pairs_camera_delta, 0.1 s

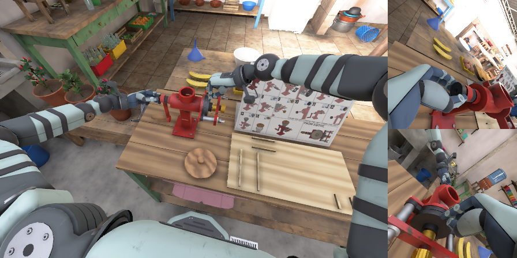R 65 -117 556, -24 47 85, -89 -45 1, 0, tips 13 43 98, 23 42 105, 4 35 99, -8 34 51. L -148 -124 623, 98 18 -12, -20 52 -83, 21, tips 17 -23 104, 17 -59 105, 3 -55 105, -11 -51 102. Base. Camera 607, 0 -58 -82

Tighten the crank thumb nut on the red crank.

R: position x=+0 y=+3 z=+7 rotation rx=-0.2 ry=+0.5 rz=-0.1 grip=+1 thumb thumb_x=-7 thumb_y=-4 thumb_z=+1 index index_x=+2 index_y=+3 index_z=+1 middle middle_x=+0 middle_y=+7 middle_z=+4 ring ring_x=+0 ring_y=+0 ring_z=+0 | L: position x=+0 y=-2 z=+1 rotation rx=+14.3 ry=+2.4 rz=-1.7 grip=-15 thumb thumb_x=-4 thumb_y=-30 thumb_z=-14 index index_x=+0 index_y=+20 index_z=-7 middle middle_x=+1 middle_y=+8 middle_z=-3 ring ring_x=+0 ring_y=+0 ring_z=+0 | base forward=+0 left=+0 turn_left=+0.0
